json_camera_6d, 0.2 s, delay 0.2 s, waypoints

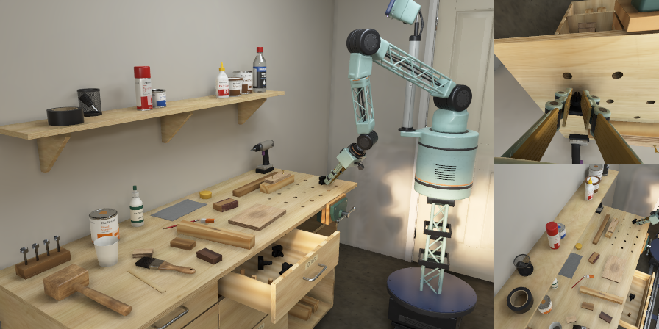R 457 84 2378, -42 62 66, -74 18 -64, 22. Base. Camera 1646, -1 -96 -26
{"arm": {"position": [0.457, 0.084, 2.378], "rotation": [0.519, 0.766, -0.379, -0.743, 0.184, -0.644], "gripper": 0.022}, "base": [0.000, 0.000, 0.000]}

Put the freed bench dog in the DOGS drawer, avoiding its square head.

{"arm": {"position": [0.458, 0.084, 2.378], "rotation": [0.519, 0.766, -0.379, -0.742, 0.184, -0.644], "gripper": 0.001}, "base": [0.000, 0.000, 0.000]}
